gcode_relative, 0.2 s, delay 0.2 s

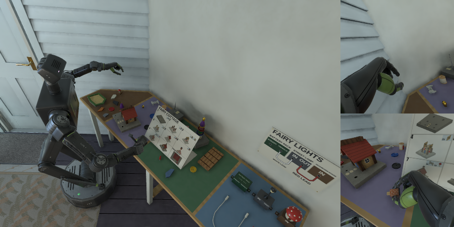R 496 -127 835, -36 53 -77, 81 59 3, 5, tips 13 31 124, 23 59 126, 6 44 65, -10 41 57, -21 40 52. L 442 409 1133, 67 -12 -74, -73 -28 -62, 10, tips 15 -29 125, 16 -64 126, 7 -44 74, -10 -40 66, -21 -39 60. Base. Camera 421 -1102 2102, 23 68 -70, 96 -25 7

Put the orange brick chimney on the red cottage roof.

T1 G91 G1 X1.1 Y12.9 Z27.8 A-3.7 B-7.3 C8.4 S0.0
T1 M100 (thumb) 0.9 0.3 -0.1
T1 M100 (index) 0.4 -1.6 -1.3
T1 M100 (little) -0.4 1.2 -1.2
T2 G91 G1 X0.0 Y0.0 Z0.0 A0.0 B0.0 C0.0 S9.9
